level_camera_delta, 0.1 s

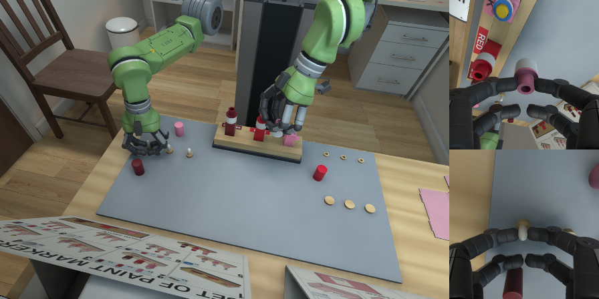R -191 567 477, 0 100 -8, 100 1 6, 7, tips 18 -12 130, 18 10 131, -18 8 129, -18 -9 129. L 132 428 453, -32 94 -11, 27 -2 -96, 15, tips 18 17 131, 18 -14 131, -18 -12 130, -18 11 130. Base. Camera 1326, 3 76 65, 100 -4 0

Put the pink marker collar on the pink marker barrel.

R500500500500500500496t500501499i500498500m500500500r500500500 L541476535501522498497t500499499i500502499m500500500r500500500 B500500500
